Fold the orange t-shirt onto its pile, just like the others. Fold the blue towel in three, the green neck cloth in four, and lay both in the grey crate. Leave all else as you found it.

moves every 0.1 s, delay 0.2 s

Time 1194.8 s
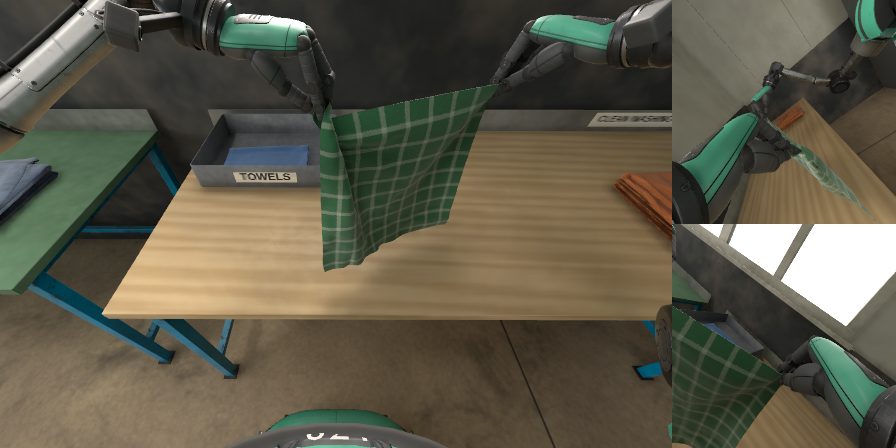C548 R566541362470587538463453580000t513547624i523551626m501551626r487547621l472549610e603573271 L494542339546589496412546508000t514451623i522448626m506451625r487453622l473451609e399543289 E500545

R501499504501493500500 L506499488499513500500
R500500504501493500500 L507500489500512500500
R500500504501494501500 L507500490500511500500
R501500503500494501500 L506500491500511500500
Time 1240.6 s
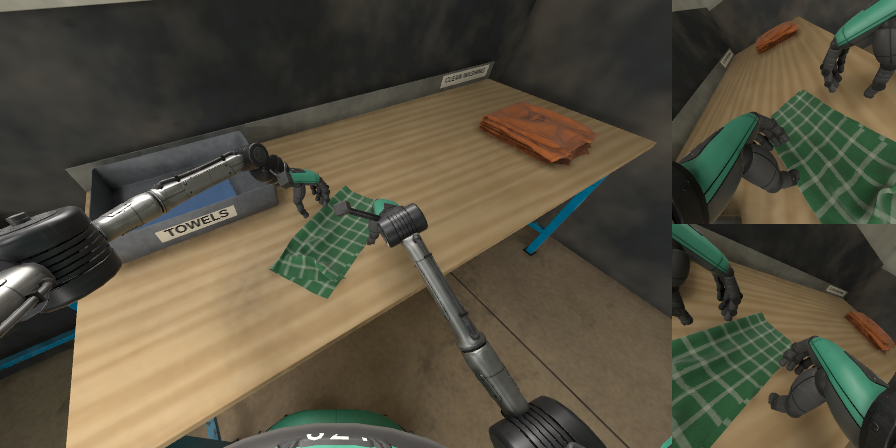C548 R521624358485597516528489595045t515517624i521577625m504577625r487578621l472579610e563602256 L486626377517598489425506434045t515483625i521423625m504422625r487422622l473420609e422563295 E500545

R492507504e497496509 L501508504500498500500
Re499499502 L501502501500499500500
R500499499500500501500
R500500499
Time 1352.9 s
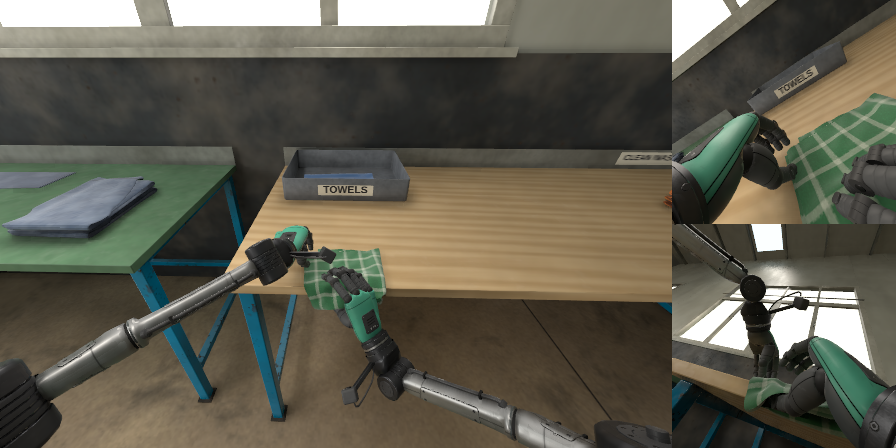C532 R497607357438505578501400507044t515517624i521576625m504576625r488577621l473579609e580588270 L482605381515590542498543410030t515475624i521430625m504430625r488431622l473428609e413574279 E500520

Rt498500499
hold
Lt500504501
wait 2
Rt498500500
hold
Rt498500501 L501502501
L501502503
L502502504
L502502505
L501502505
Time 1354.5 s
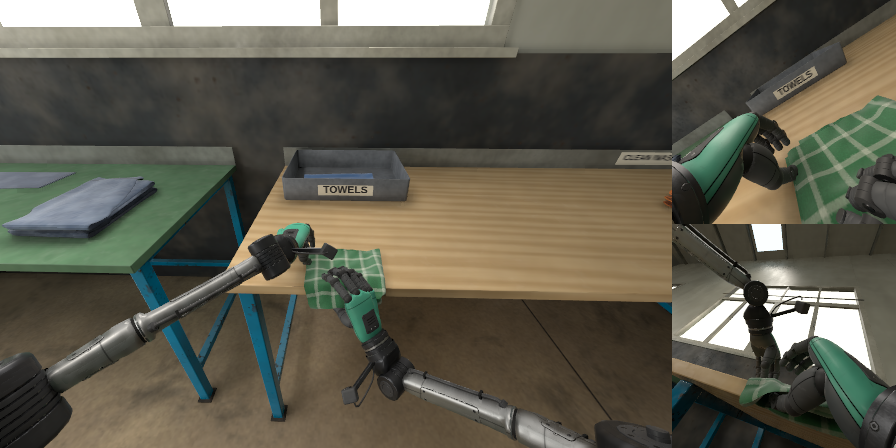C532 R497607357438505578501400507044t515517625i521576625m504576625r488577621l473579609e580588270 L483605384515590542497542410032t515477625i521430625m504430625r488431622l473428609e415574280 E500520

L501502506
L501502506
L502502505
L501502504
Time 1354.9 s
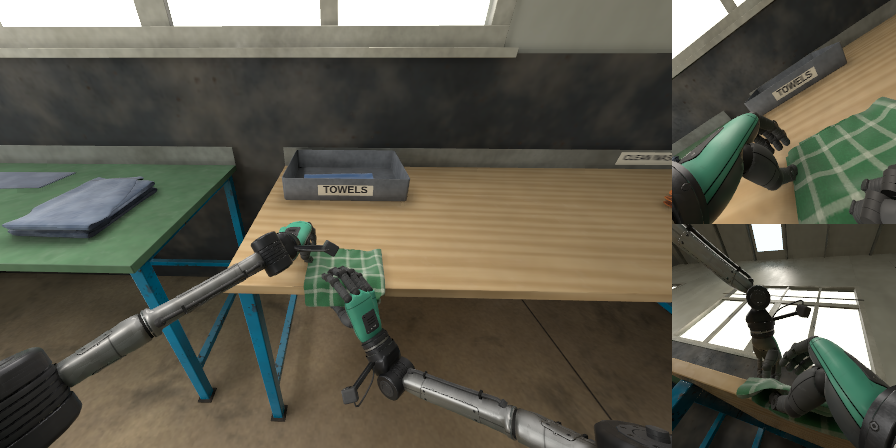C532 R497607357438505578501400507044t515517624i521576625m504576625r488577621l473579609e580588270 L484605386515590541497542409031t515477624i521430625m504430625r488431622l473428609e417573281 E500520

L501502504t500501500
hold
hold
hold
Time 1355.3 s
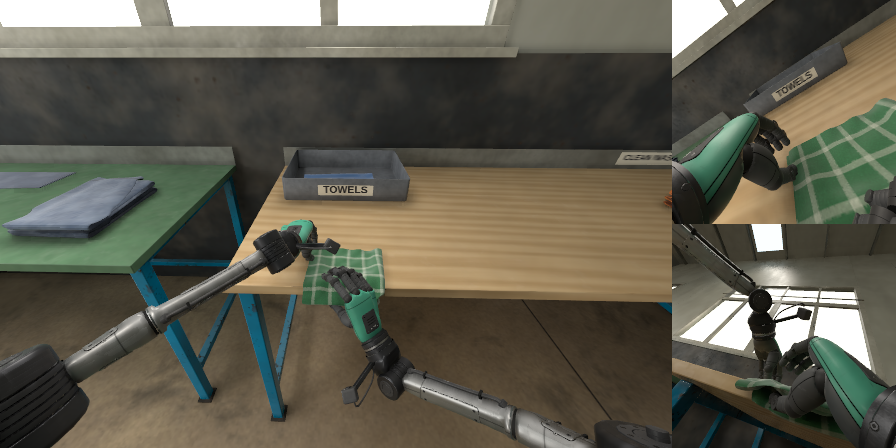C532 R497607357438505578501400507044t515517624i521576625m504576625r488577621l473579609e580588270 L485605388515590541497542410031t515476624i521430625m504430625r488431622l473428609e419573282 E500520

R501501496t499503500i500496500m500497500r500497500l500497500 Lt499501500
R501501492t500505500i500495500m500496500r500495500l500495500
R502501490i500495500m500496500r500495500l500495500
R503501491t501504500i500495500m500496500r500495500l500495500 Lt500501501
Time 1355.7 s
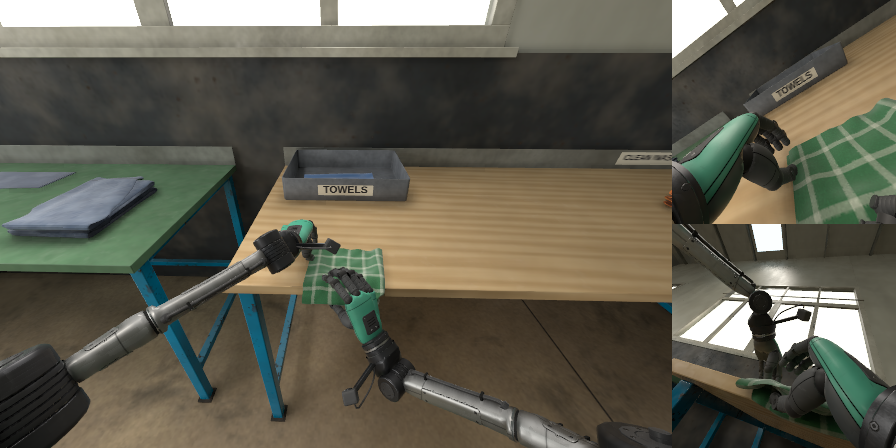C532 R497607356438505578501400507041t514519624i521574626m504574625r488575621l472577609e580588270 L485605388515590542497543410031t515476624i521430625m504430625r488431622l473428609e419573282 E500520

R503500492t501503500i500495500m500496500r500495500l500495500
R504499493t500503500i500494500m500496500r500495500l500495500
R503499496t500503500i500494500m500496500r500495500l500495500
Rt500503500i500494500m500496500r500495500l500495500
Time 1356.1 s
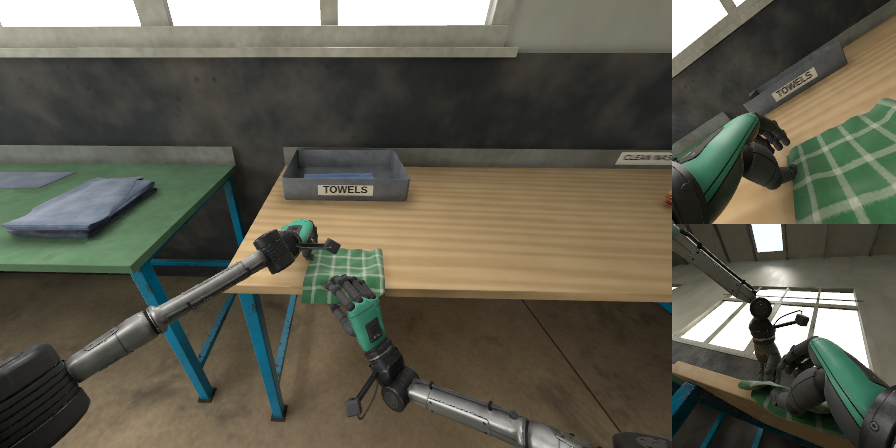C532 R499607352438505578501400507029t515524624i521567626m504569625r488568621l472569609e584589267 L485605388516590542497543410030t515475625i521430625m504430625r488431622l473428609e419573282 E500520

R500500500t500503500i500494499m500496500r500495500l500495500
Rt500504500i500494499m500496500r500495500l500495500
Rt500504500i500495500m500496500r500495500l500495500
Rt500504500m500496500r500495500l500495500
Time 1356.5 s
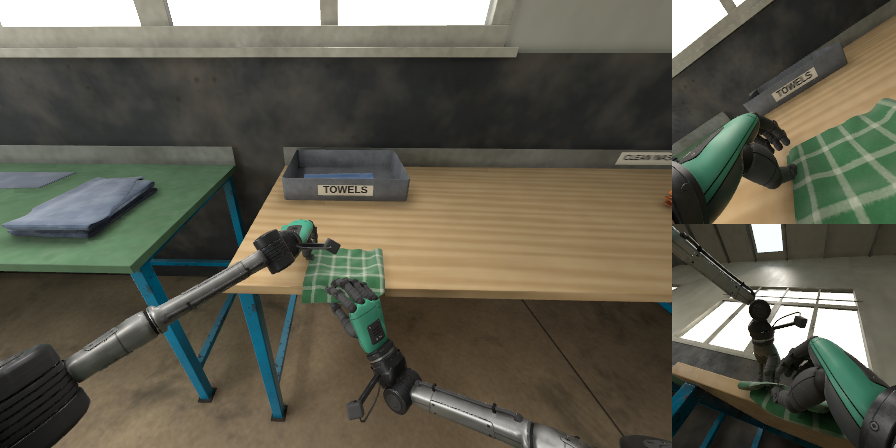C532 R499607352438505578501400507020t515527624i521560625m504564625r488562622l472564609e584589267 L485605388516590542497543410030t515475625i521430625m504430625r488431622l473428609e419573282 E500520

Rt500504500i500496500m500496500r500495500l500495500
Rt500504500i500495500m500496500r500495500l500495500 Lt500502500
Rt500504500i500495500m500495500r500495500l500495500
Rt500504500i500495500m500495500r500495500l501495500
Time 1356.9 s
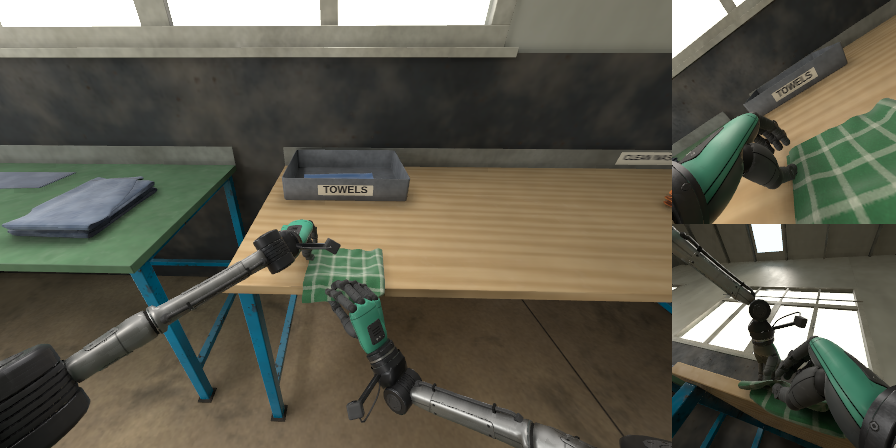C532 R499607352438505578501400507010t515532624i521554625m504559625r488556622l472557609e584589267 L485605388515590542497543410030t515475625i521430625m504430625r488431622l473428609e419573282 E500520

Rt500504500i500495499m500495500r500495500l501494500
Rt500504500i500496499m500495500r500495500
Rt500505500m500495500
Rt500506500m500495500
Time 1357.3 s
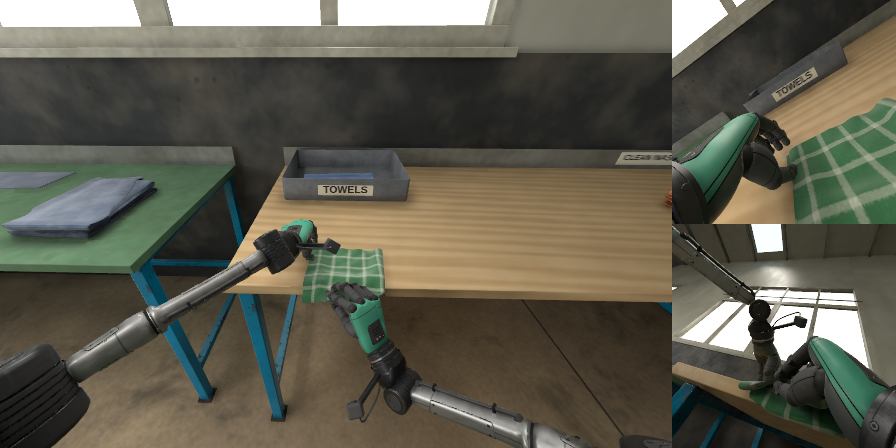C532 R499607352438505578501400507001t515536624i521550625m504553625r487549622l472550609e584589267 L485605388515590542497543410030t515475624i521430625m504430625r488431622l473428609e419573282 E500520

Rt500507500m500496500
R501500500t501510497i499495498m500498499
R503500500t503525490i498486494m500493496 L501502500
R504500500t505537481i497479490m501489494 L502502500
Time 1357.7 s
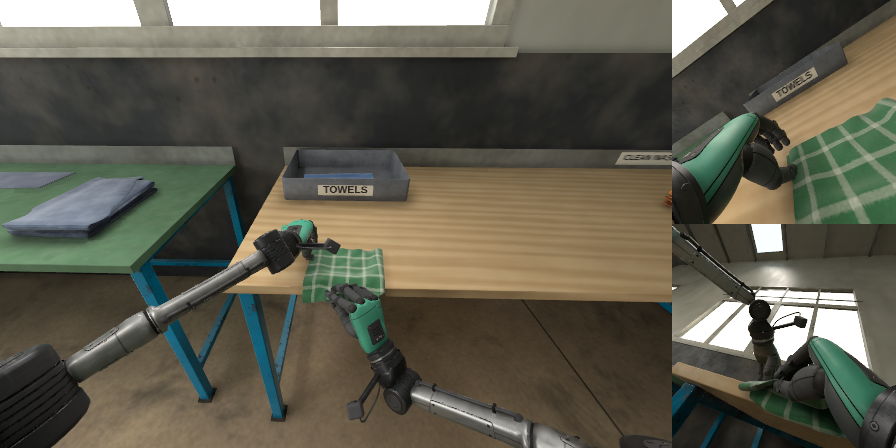C532 R499607352438505578501400507000t514537626i521550626m504549626r488547622l473549609e584589267 L485605388515590542497543410030t515475624i521430625m504430625r488431622l473428609e419573282 E500520

R505500500t507541478i499476488m501488494 L502502500
R505500500t507540478 L502502500
R506500500 L503501500t500503500
R506500501 L503501500
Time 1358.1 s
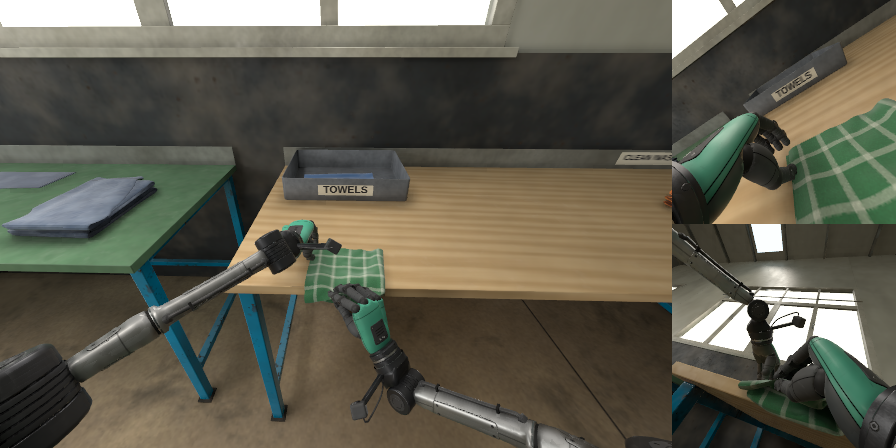C532 R501607352438505578501400507000t514539625i521549625m507549626r488547622l473549609e586588266 L486605388515590542497543410030t515475624i521430625m504430625r488431622l473428609e419573282 E500520

R505500501 L503501500
R505500500 L503501500
R505500500 L503501500t501503501
R504500500m498488493
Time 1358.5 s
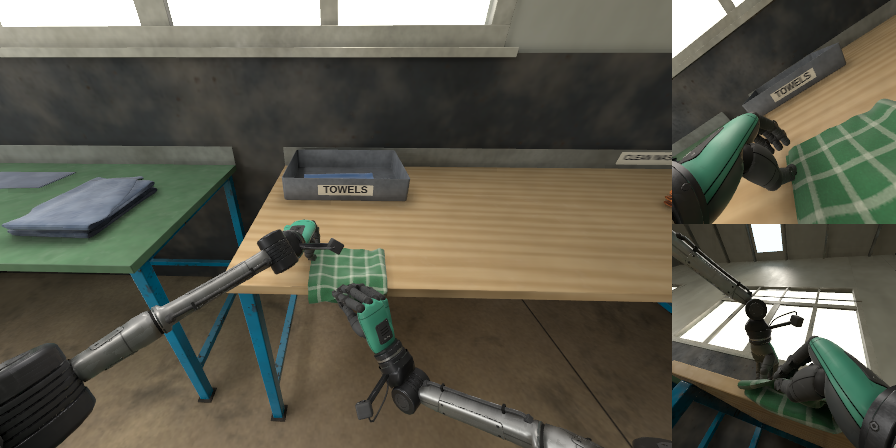C532 R503607352438505578501400507000t515539625i522549625m507549626r488547622l473549609e587588266 L487605388515590542497543410030t514476624i521430625m504430625r488431622l473428609e420573283 E500520

R503500500 L501502500
R502500500 L501502500
hold
hold
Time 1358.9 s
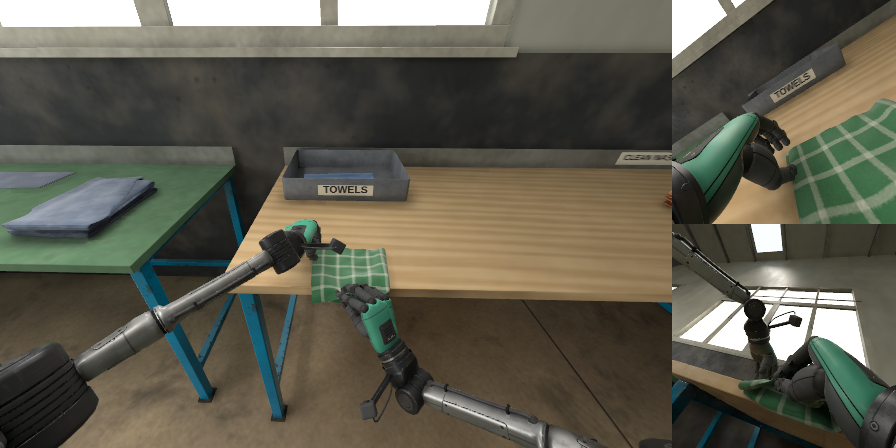C532 R505607352438505578501400507000t514539625i521550625m504549626r488547622l473549609e588588265 L487605388515590542497543410030t515476624i521430625m504430625r488431622l473428609e421574283 E500520

R500499500t506538479
R500498500t505527487i498487494m500497497r499507501l498506501
R500497500t502500498i500508500m500515501r499517501l497515502 Lt502503500
R500497500t501478500i500524500m500525500r499525500l499526500
R500497500t502473501i501524500m501521500r500524500 Lt501503501
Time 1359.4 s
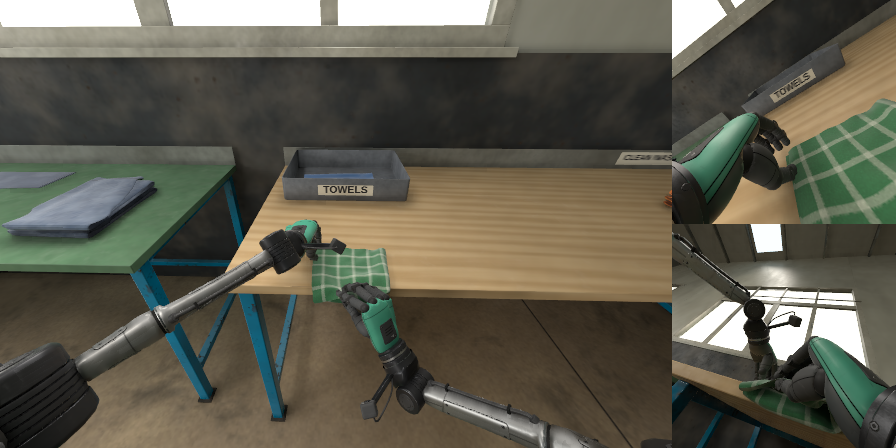C532 R505607352438505578501400507000t513540624i520551626m504550626r487551622l472553610e588587265 L487605388515590542497543410030t515476624i521430625m504430625r488431622l473428609e421573283 E500520

R500498500t501479501i500520500m500514499r501514499
R500499500t500492500i500508500m500507500r501506499l502507499
Rt500499500m500504500
hold
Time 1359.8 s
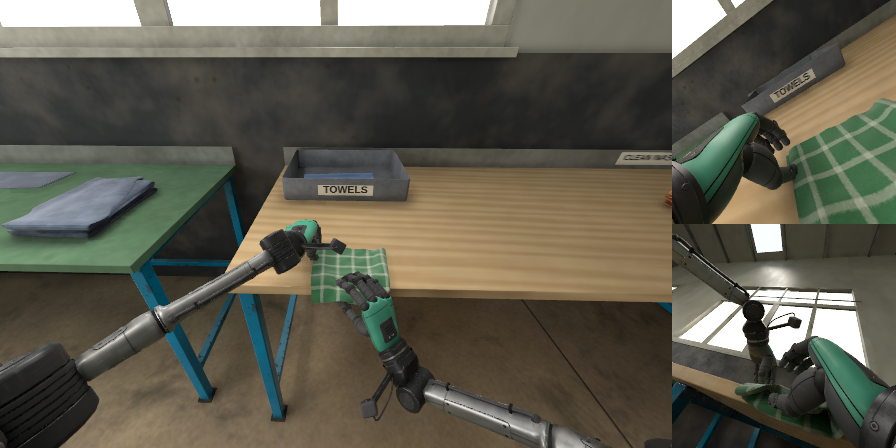C532 R505605352438505578501400507045t515516625i521577626m504575625r487577622l471576610e589587265 L487605388515590542497543410030t515475625i521430625m504430625r488431622l473428609e421574283 E500520

hold
R502500496
R505500491500501500500
R507501488
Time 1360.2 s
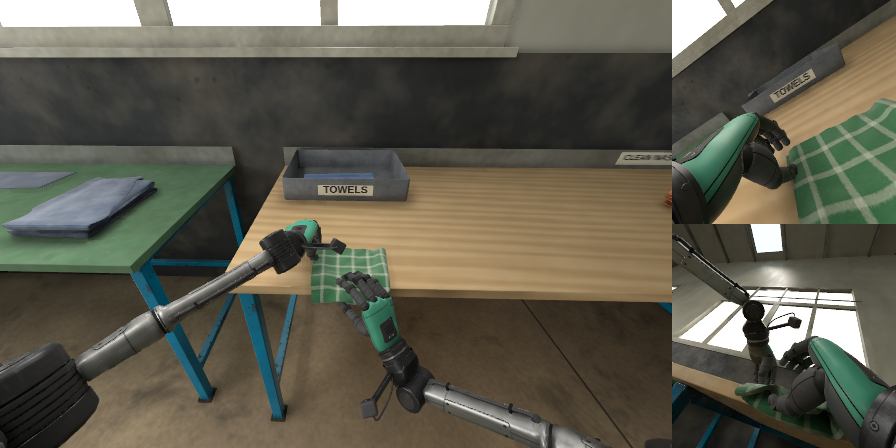C532 R505605352438505578501400507047t515516625i521578626m504578626r487578621l473580609e589587265 L487605388515590542497543410030t515475625i521430625m504430625r488431622l473428609e421573283 E500520

R509501487
R511501488
R512503489e512494495
R515505491500499499500 Lt500503500
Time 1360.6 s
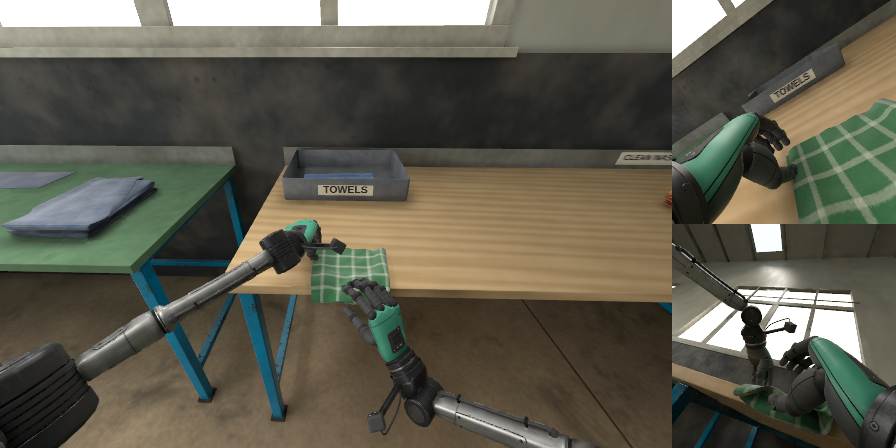C532 R509606346439505579500400507047t515516625i521578626m504578626r487578621l473580609e594587261 L487605388515590542497543410030t515476625i521430625m504430625r488431622l473428609e421573283 E500520

R517505493
R518507493499499500500
R519508495500499501500
R519507497500499501500
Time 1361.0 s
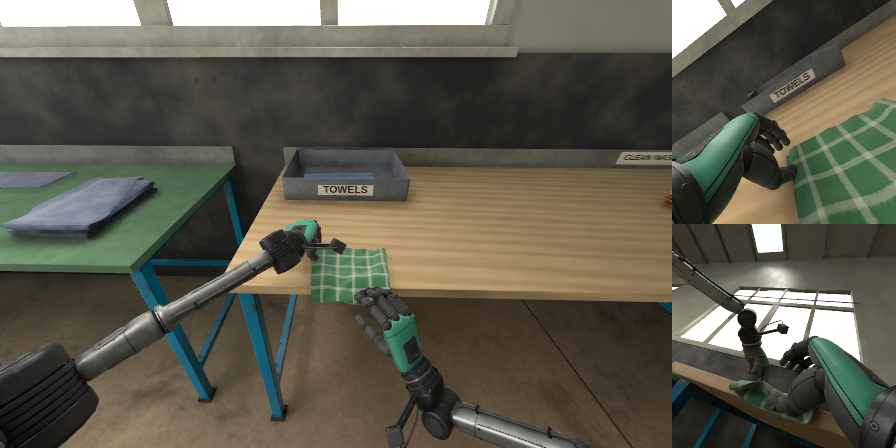C532 R515608342438506578499400507047t515516625i521578626m504578626r487578621l473580609e598585259 L487605388515590542497543410030t515476624i521430625m504430625r488431622l473428609e421573283 E500520

R518506500499499500500
R516505501499499500500
R515504501499499500500
R513504501
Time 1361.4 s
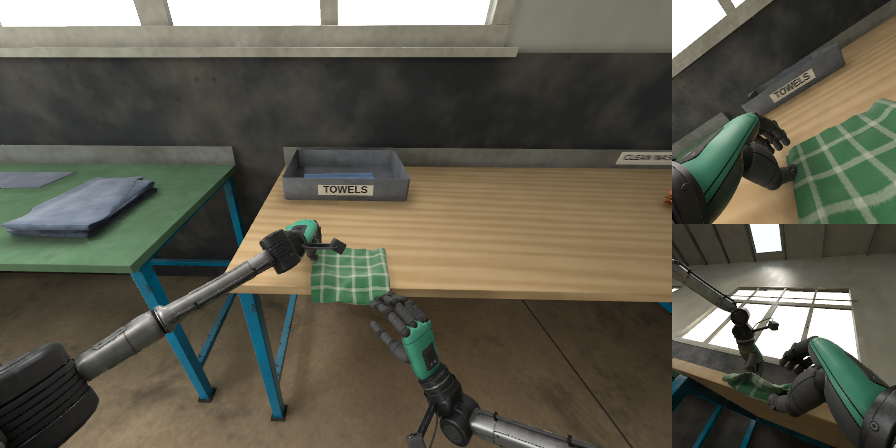C532 R523611341437506577500400508047t515516625i521578626m504578626r487578621l473580609e601584257 L487605388515590542497543410030t515476624i521430625m504430625r488431622l473428609e421574283 E500520

R511503502
R507502501
Lt500504501
hold
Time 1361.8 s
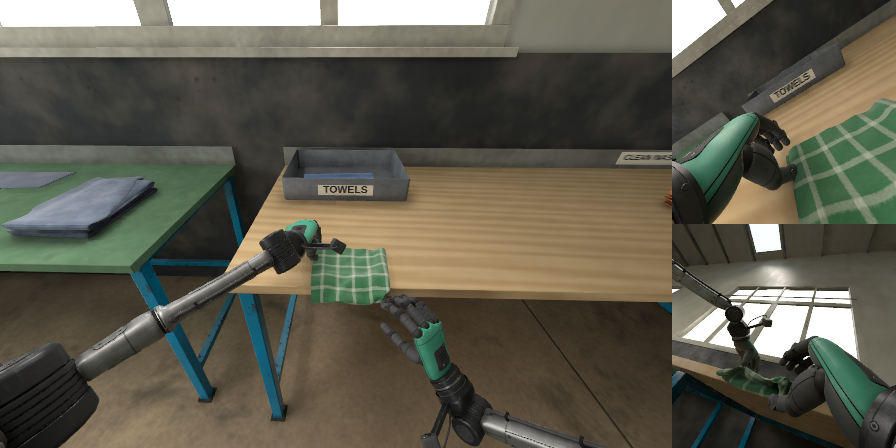C532 R528612342436507577500400509047t515516625i521578626m504578626r487578621l473580609e602583256 L487605388515590542497543410030t515476624i521430625m504430625r488431622l473428609e421574283 E500520

hold
R500500504500499500500t500496500i500504500m500504500r500505500l500505500
R501501507t500493500i500507500m500508500r500508500l500508500
R502501510
R501500511
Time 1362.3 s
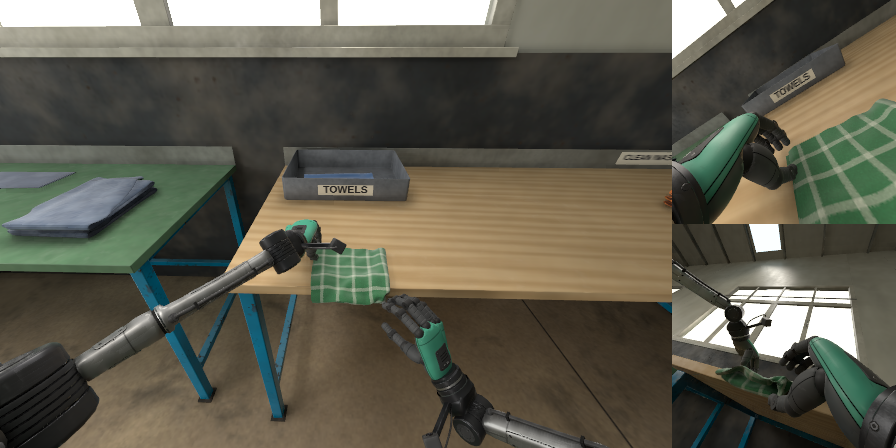C532 R529613342436507576500400509049t515515625i521579626m504579626r487579622l473581609e602582257 L487605388515590542497543410030t515476625i521430625m504430625r488431622l473428609e421573283 E500520

R500500512m500501500
R499500512
R497500512
R496500512
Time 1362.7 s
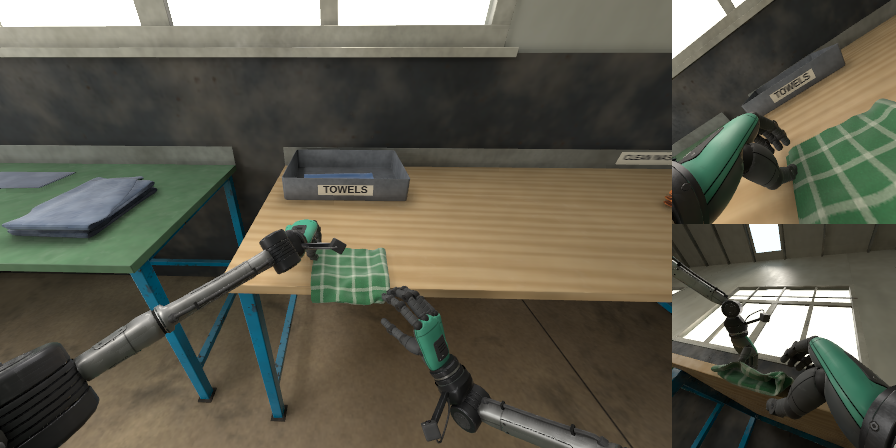C532 R529613347435507576500400509061t515509625i521585626m504586626r487586621l473588609e600583259 L487605388515590542497543410030t515476625i521430625m504430625r488431622l473428609e421573283 E500520

R495499511500500500500e492499509
R494499510
R494499508
R494500506 Lt500503500
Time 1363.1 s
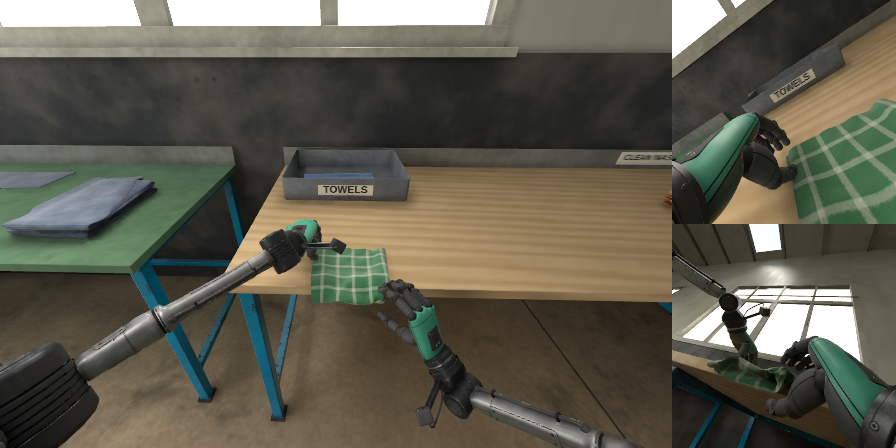C532 R527613352435506576500400509061t515509625i521585626m504586626r487586621l473588609e596584262 L487605388515590542497543410030t515476625i521430625m504430625r488431622l473428609e421573283 E500520

R497500504
hold
hold
hold
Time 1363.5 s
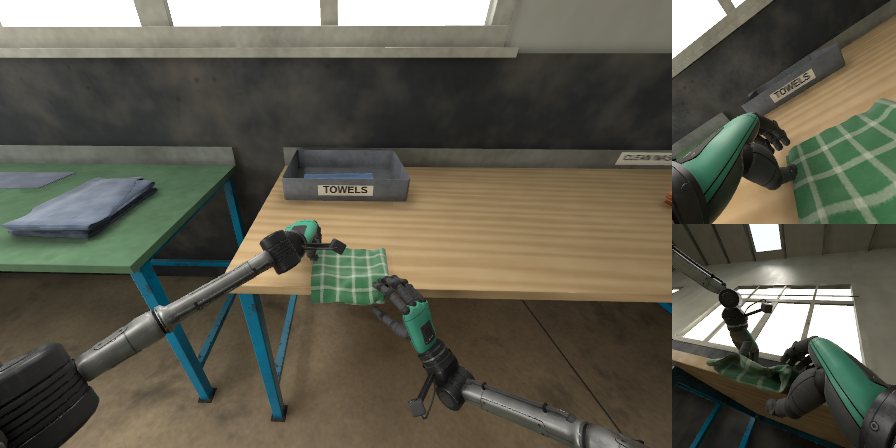C532 R525613355435506576500400509061t515509625i521585626m504586626r487586621l473588609e594584264 L487605388515590542497543410030t515476624i521430625m504430625r488431622l473428609e421574283 E500520

R500499502
R500498505
R500497506
R499498505
hold
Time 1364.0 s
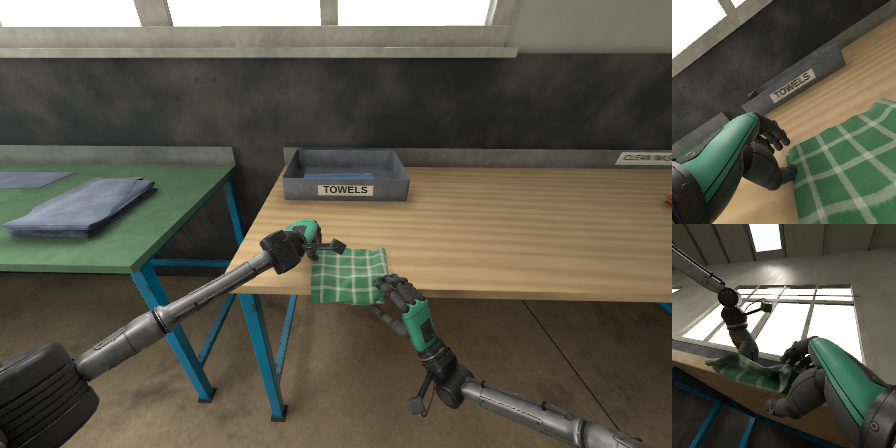C532 R525612356435506576500400509061t515509625i521585626m504586626r487586621l473588609e593584265 L487605388515590542497543410030t515476624i521430625m504430625r488431622l473428609e421574283 E500520

R500499501
hold
hold
R500499500t500501500i500498500m500497500r500497500l500497500
R500497500t500503500i500496500m500495500r500495500l500495500
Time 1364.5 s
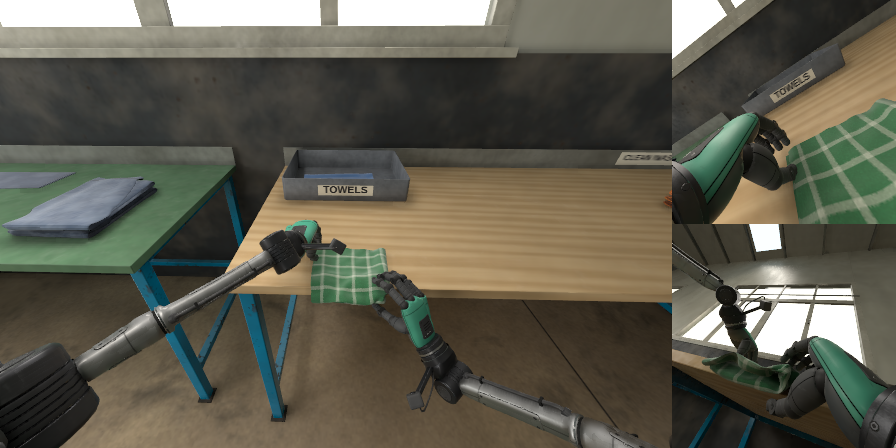C532 R525612357435506576500400509061t515509625i521585626m504586626r487586621l473588609e593584265 L487605388515590542497543410030t515476624i521430625m504430625r488431622l473428609e421574283 E500520

R500497500m500495500r500495500
R500497499t500503500i500496500m500495500r500495500l500496500
R500497499t500503500i500495500m500495500r500495500l500495500 Lt500503501
R500497499t500504500i500495500m500494500r500495500
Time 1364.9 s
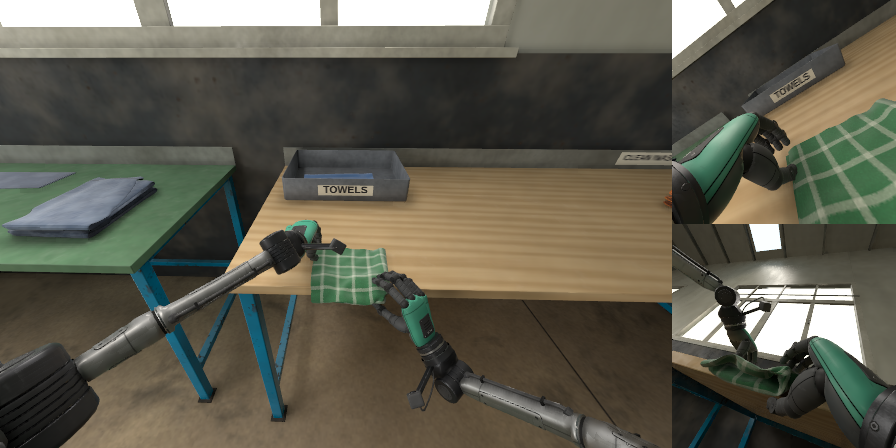C532 R525611357435507576500400509055t515511625i521581626m504580626r487581622l473583609e594584265 L487605388515590542497543410030t515476624i521430625m504430625r488431622l473428609e421574283 E500520

R500497499i500494500m500494500r500495500l500496500
R500497499t500504500i500494500m500494500r500495500l500495500
R500498499t500505500i500493500m500494500r500495500
R500498498t500505500i500493500m500494500r500495500l500495500
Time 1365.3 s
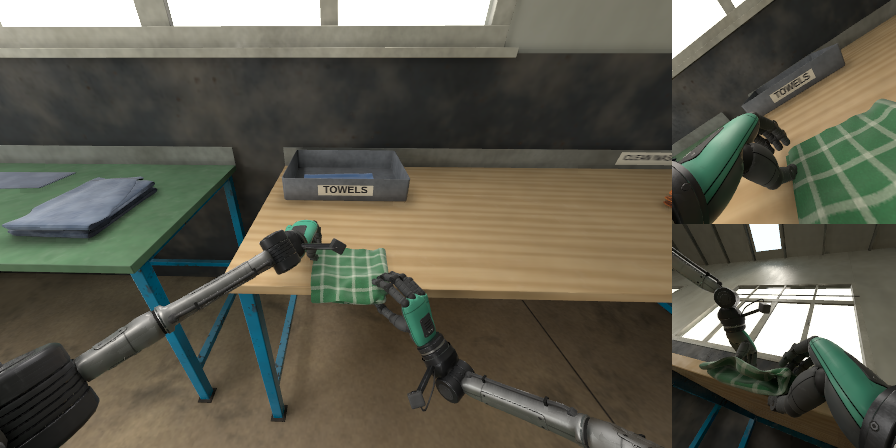C532 R525609356435507576500400509043t515515625i521574626m504573626r487574622l473577609e595583265 L487605388515590542497543410030t515475624i521430625m504430625r488431622l473428609e421574283 E500520

R500498498t500506500i500493500m500494500r500495500l500495500
R500497498t500506500i500493500m500494500r500495500l500495500 Lt500504501
R500498498t500506500i500493500m500494500r500495500l500495500
R500498498t500507499i500493499m500494499r500495500l500495500
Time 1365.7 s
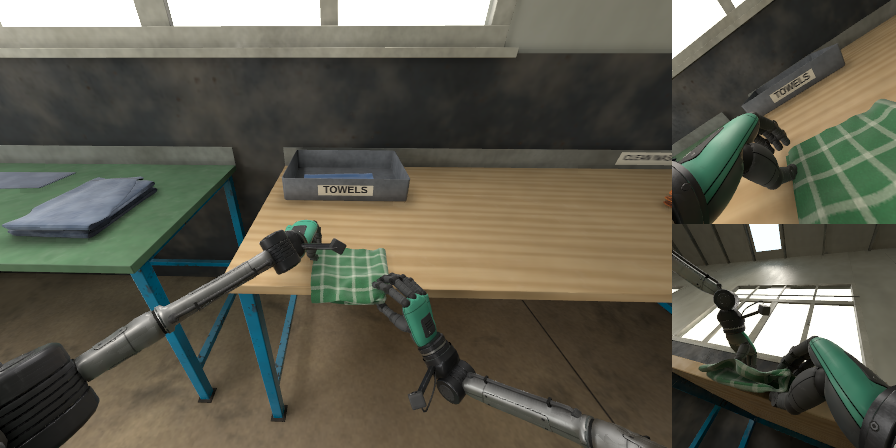C532 R525608356435507576500400509029t515521625i521565626m504565626r487568622l473570609e596583264 L487605388515590542497543410030t515475625i521430625m504430625r488431622l473428609e421574283 E500520

R500498498t500507499i500493499m500494499r500495500l500495500
R500498498t500506500i500494500m500495500r500495500l500495500 Lt500504500
R501499498i500495500m500496500r500495500l500495500
R501498498t499504500i500495500m500495500r500495500l500495500
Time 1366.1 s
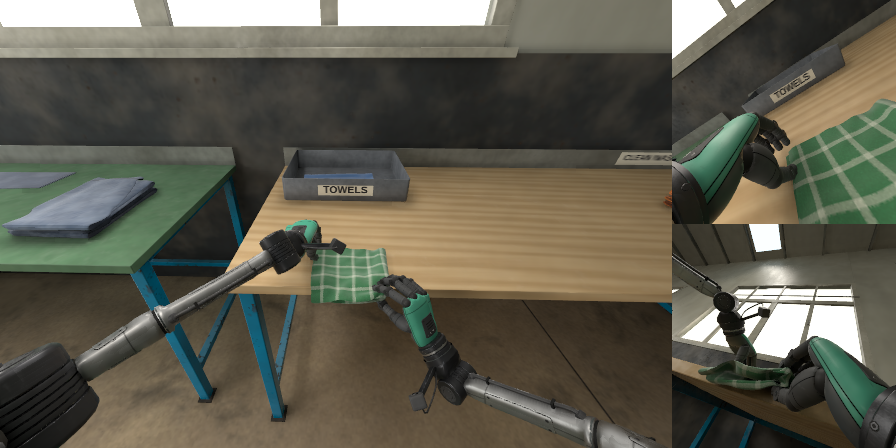C532 R525607354435507576500400509011t516530624i521556626m504557625r487560622l472563609e597582263 L487605388515590542497543410030t515476625i521430625m504430625r488431622l473428609e421574283 E500520

R500498498t499506500i500494499m500495500r500495500l500495500
R500498498t500506500i500494499m500495500r500495500l500495500
Rt500506500m500495500r500495500l500494500
R500500499t500508499m500495499r500495500l500494500
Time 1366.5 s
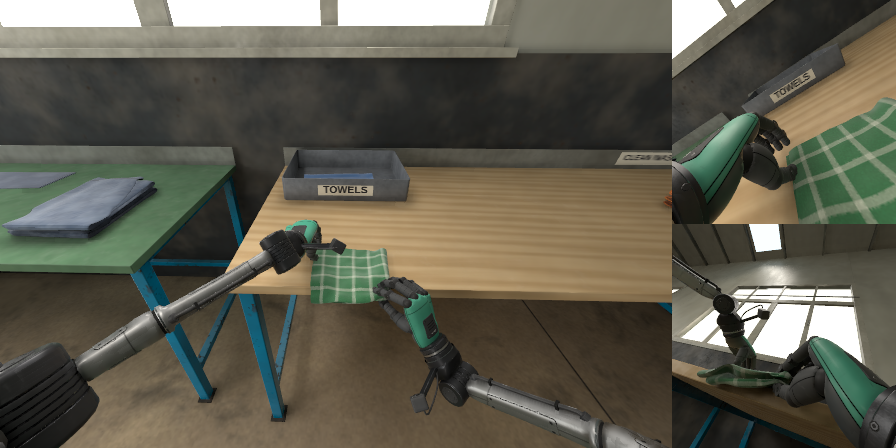C532 R525607354435507576500400509002t515534625i521550625m504552626r487555622l472557609e598582263 L487605388515590542497543410030t515476624i521430625m504430625r488431622l473428609e421574283 E500520

Rt500505499i500498499m500498499r500494500l500494500
Rt502520493i499489496m501494497
Rt504533486i497482492m501490495
Rt505541478i496476488m501487493
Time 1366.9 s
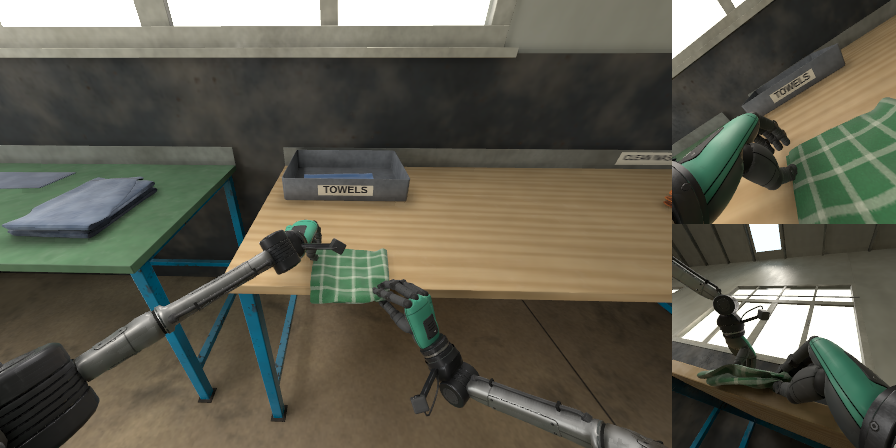C532 R525607353435507576500400509001t515535626i522551626m504551626r487549622l472550610e598582262 L487605388515590542497543410030t515476624i521430625m504430625r488431622l473428609e421574283 E500520

hold
hold
L499495499
L498488497499499500500
L497484496t500501500
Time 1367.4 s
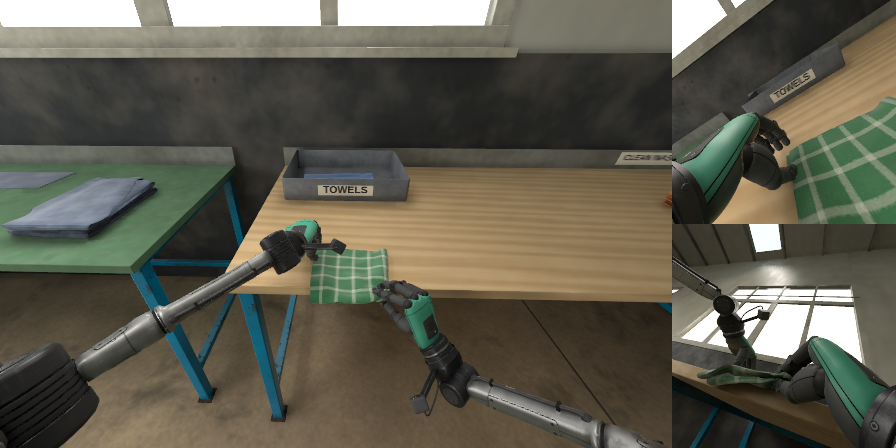C532 R525607353435507576500400509000t515537625i522551626m505551626r487547622l472549609e598582262 L487605388515590542497542410031t515476624i521430625m504430625r488431622l473428609e421574283 E500520

L496484494501500500500t500498500
L496484490504500500500t500497499
L494486487506500500500t500497500e484500492
L493487483508500500500e481502489
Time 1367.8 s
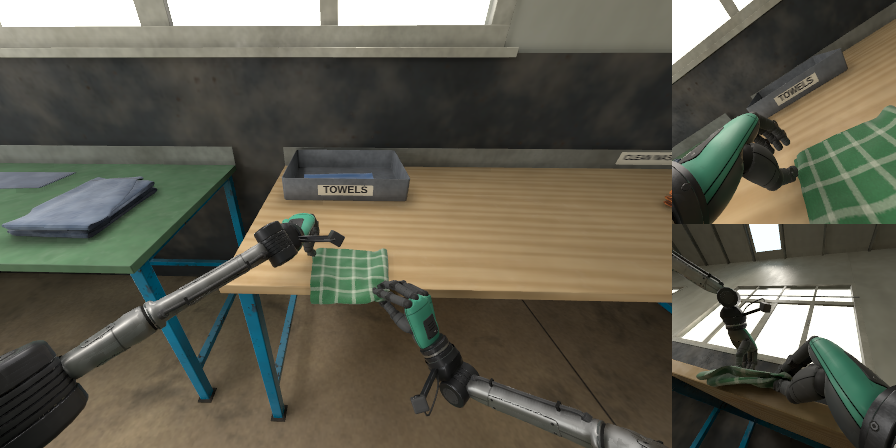C532 R525607353435507576500400509000t515537625i522551626m505551626r487547622l472549609e598582262 L486599386515589542497543410032t515478625i521430625m504430625r488431622l473428609e418572283 E500520

L492487478509500500500
L492489474509500500500
L493490473509500500500
L496494483
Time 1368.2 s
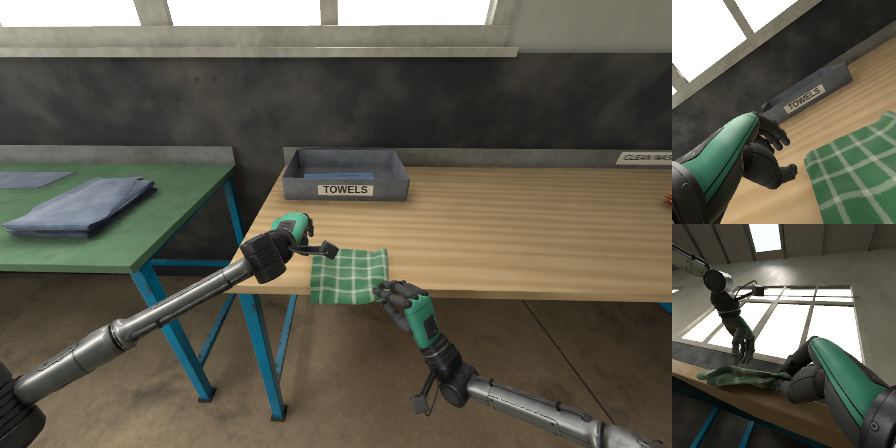C532 R525607353435507576500400509000t515537625i522551626m505551626r487547622l472549609e598582262 L483593378515583553498554416030t515475625i521430625m504430625r488431622l473428609e410573277 E500520

L499498494
L500500500500500500500
hold
hold
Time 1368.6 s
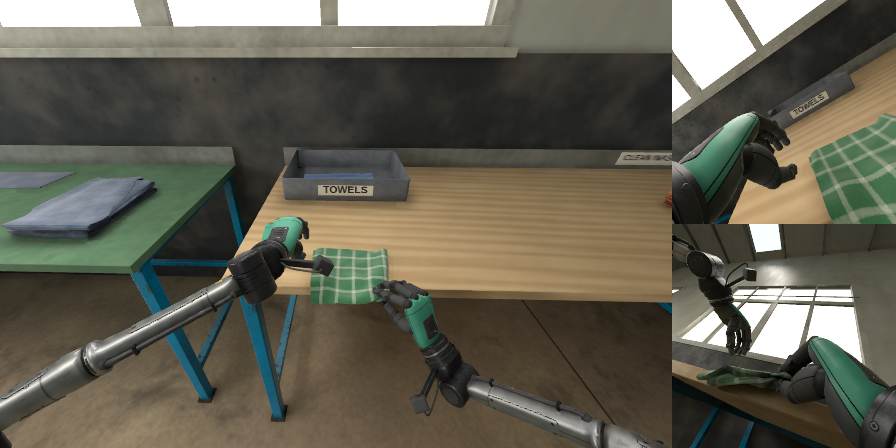C532 R525607353435507576500400509000t515537625i522551626m505551626r487547622l472549609e598582262 L481591372515580558498559419030t515475625i521430625m504430625r488431622l473428609e405576272 E500520

L497498487504500500500t500503500i500498500m500498500r500497500l500498500
L495497474509500500500t500509500i500492500m500492500r500491500l500492500
L495499469512501499500t500514500i500487500m500487500r500488500l500487500e483508476
L496502469513501498500t500515500i500485500m500485500r500487500l501488500e484508475
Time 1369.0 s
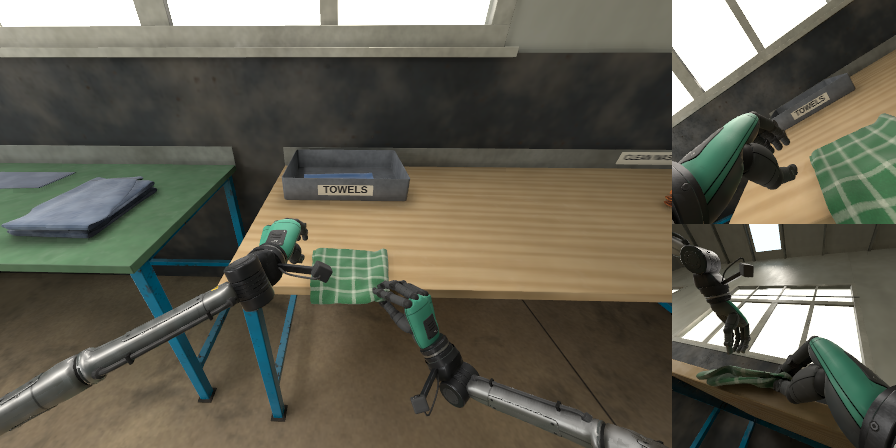C532 R525607353435507576500400509000t515537625i522551626m505551626r487547622l472549609e598582262 L481590368515577562498563422033t515477625i521429625m504429625r488429622l473427609e404576271 E500520

L497505468514502498500r500490500
L497507468514502499500
L497509469514502499500l499498500
L498511472514502498500l499497500
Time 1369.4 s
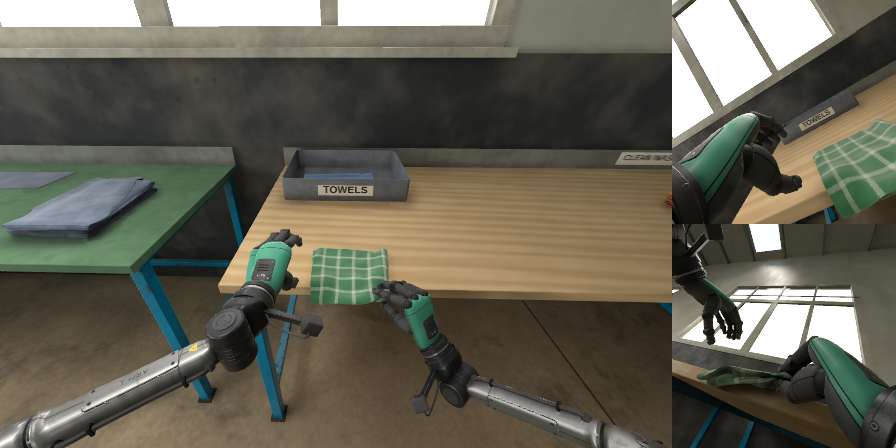C532 R525607353435507576500400509000t515537625i522551626m505551626r487547622l472549609e598582262 L479591355518563575498577436065t515493625i521413625m504413625r487413622l473413609e397580260 E500520

L499512477514502498500e496508481
L499513484513502498500
L500513492512504498500
L502514496511506498500
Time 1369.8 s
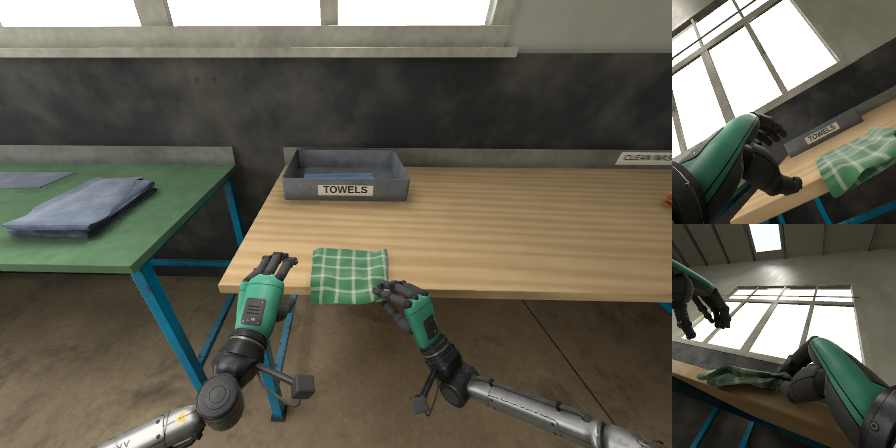C532 R525607353435507576500400509000t515537625i522551626m505551626r487547622l472549609e598582262 L478595344522544587499589455066t515494625i521412625m504412625r487412622l473412609e394585248 E500520

L503516499510506498500
L505519501509507498500
L506519503508507498500
L507519503508507498500
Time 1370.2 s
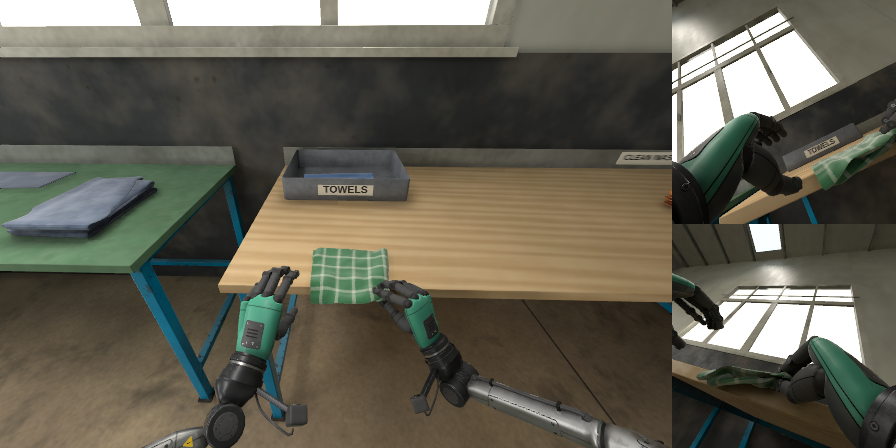C532 R525607353435507576500400509000t515537625i522551626m505551626r487547622l472549609e598582262 L479600343530531590498595468066t515494625i521412625m504412625r487412622l473412610e395587247 E500520

L507518504508506498500
L507518505507505498500
L507517505505505498500
L506514505504504499500
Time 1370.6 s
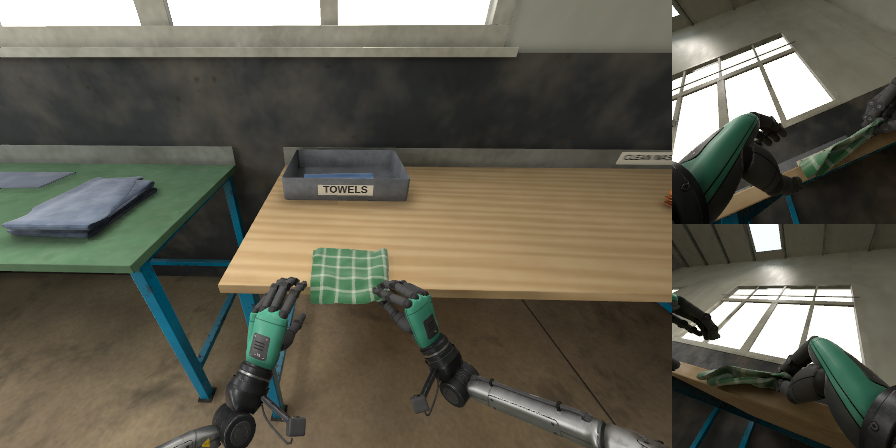C532 R525607353435507576500400509000t515537625i522551626m505551626r487547622l472549609e598582262 L483608345540519590499598480066t515494625i521412625m504412625r487412622l473412610e400590250 E500520

L504508503503502500500
L501502501501501500500
hold
hold
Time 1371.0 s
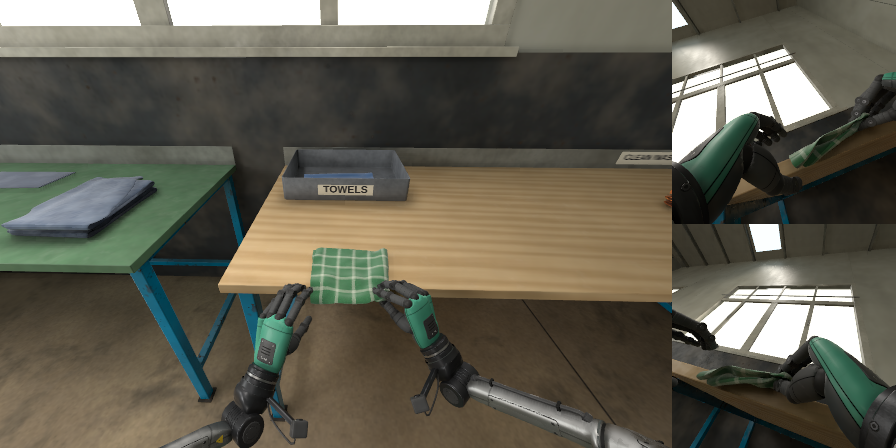C532 R525607353435507576500400509000t515537625i522551626m505551626r487547622l472549609e598582262 L485613346545513589499599486066t515494625i521412625m504412625r487412622l473412610e406592254 E500520

L502500502
L505500504
L507500506
L507500507
